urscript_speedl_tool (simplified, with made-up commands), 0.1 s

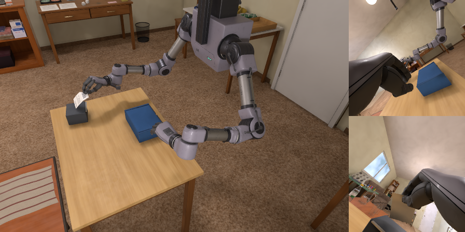R -494 772 1133, -60 44 -66, -29 -90 -33, 0, tips 15 42 123, 21 52 125, 5 54 125, -11 48 121, -28 49 110. L -47 766 797, -38 77 52, 46 64 -61, 14, tips 15 -32 124, 22 -61 125, 5 -62 125, -12 -62 122, -31 -63 109. Base. Camera 1702, 1 64 77, 100 -2 0

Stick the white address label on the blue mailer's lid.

right: speedl(in_tool([0.000, 0.000, 0.000, 0.00, 0.00, 0.00]), a=5)
right: rq_move(255)
right: set_thumb([0.000, 0.000, 0.000])
right: set_index([0.000, 0.000, 0.000])
right: set_middle([0.000, 0.000, 0.000])
right: set_ring([0.000, 0.000, 0.000])
right: set_little([0.000, 0.000, 0.000])
left: speedl(in_tool([0.000, 0.000, 0.000, 0.00, 0.00, 0.00]), a=5)
left: rq_move(218)
left: set_thumb([0.000, 0.000, 0.000])
left: set_index([0.000, 0.000, 0.000])
left: set_middle([0.000, 0.000, 0.000])
left: set_ring([0.000, 0.000, 0.000])
left: set_little([0.000, 0.000, 0.000])
set_base([0.000, 0.000, 0.00])
